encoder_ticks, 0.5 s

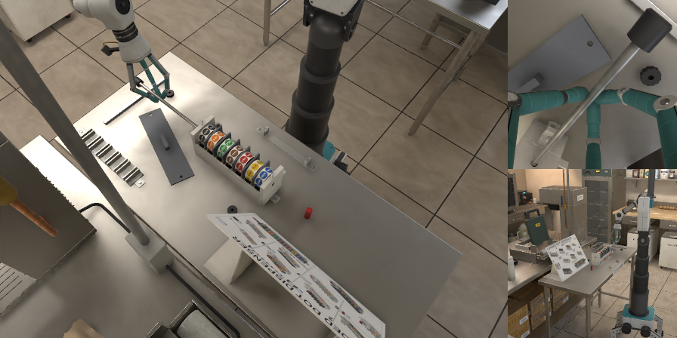R joints 43 91 -82 108 -83 45 15, 320 -378 78, 6 29 -96, -99 14 -2, 5, tips 0 -12 198, 4 5 197, -6 5 198. Torso joints 537. Base. Camera 842 220 998, -43 -23 -88, -49 87 1
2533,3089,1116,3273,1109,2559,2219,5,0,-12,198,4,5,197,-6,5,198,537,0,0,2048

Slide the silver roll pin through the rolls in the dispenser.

2534,3085,1119,3278,1101,2562,2231,0,0,-5,196,0,1,195,-2,1,195,537,0,0,2048
